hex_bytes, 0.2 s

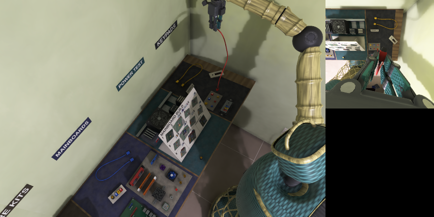R 199 888 1088, 1 100 -1, 77 0 63, 16. Base. Camera 1513, -10 85 53, 99 11 0

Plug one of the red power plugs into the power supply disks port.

98E8A280480480567CFFF800800800
